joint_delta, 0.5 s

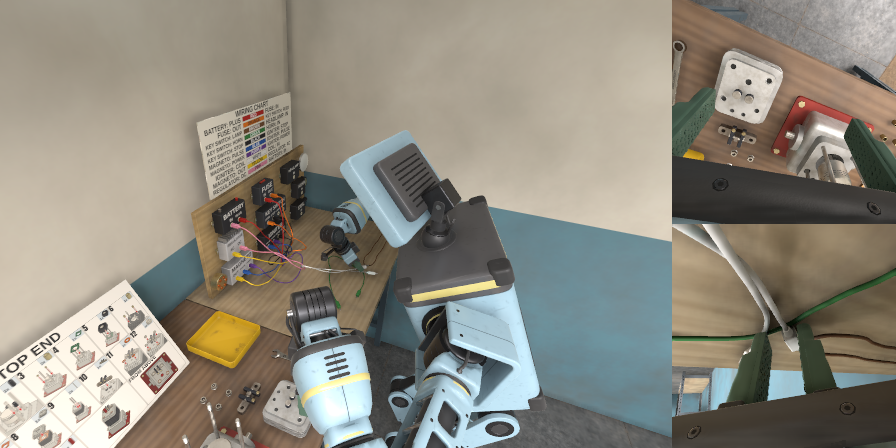R joints 117 58 -109 118 100 -104 -149, 325 -332 20, -50 -28 -82, 50 -87 -1, 23. L joints 130 75 -73 130 113 -110 60, 340 335 229, 0 0 -100, -1 100 0, 110. Torso joints 411. Base. Camera 229 747 870, 15 -84 -52, -98 -20 4

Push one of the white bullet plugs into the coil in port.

R499504499502497500498477 B500500500
